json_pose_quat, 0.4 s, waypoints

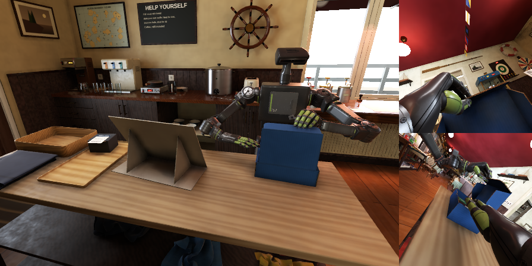R 512 -202 45, 10 48 -87, 17 85 50, 30, tips 56 104 74, 27 143 96, 4 153 102, -17 145 98, -40 122 85. L 572 27 234, 85 -44 -30, -32 2 -95, 0, tips 15 -40 124, 21 -53 125, 4 -55 126, -12 -55 123, -28 -54 109. Base. Camera 1460 -116 518, -89 -29 -36, -30 95 -1
{"right": {"position": [0.512, -0.202, 0.045], "rotation": [0.029, 0.095, 0.962, 0.255], "gripper": 0.030, "thumb": [0.056, 0.104, 0.074], "index": [0.027, 0.143, 0.096], "middle": [0.004, 0.153, 0.102], "ring": [-0.017, 0.145, 0.098], "little": [-0.040, 0.122, 0.085]}, "left": {"position": [0.572, 0.027, 0.234], "rotation": [0.274, -0.459, 0.661, -0.527], "gripper": 0.000, "thumb": [0.015, -0.040, 0.124], "index": [0.021, -0.053, 0.125], "middle": [0.004, -0.055, 0.126], "ring": [-0.012, -0.055, 0.123], "little": [-0.028, -0.054, 0.109]}, "base": [0.000, 0.000, 0.000]}

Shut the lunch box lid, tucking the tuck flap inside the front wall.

{"right": {"position": [0.519, -0.217, 0.080], "rotation": [-0.027, 0.162, 0.961, 0.225], "thumb": [0.057, 0.104, 0.074], "middle": [0.005, 0.153, 0.102], "ring": [-0.017, 0.145, 0.097]}, "left": {"position": [0.543, 0.025, 0.221], "rotation": [0.271, -0.460, 0.657, -0.532], "thumb": [0.021, -0.062, 0.114], "index": [0.020, -0.049, 0.123], "middle": [0.004, -0.048, 0.123], "ring": [-0.011, -0.047, 0.119], "little": [-0.028, -0.053, 0.109]}}
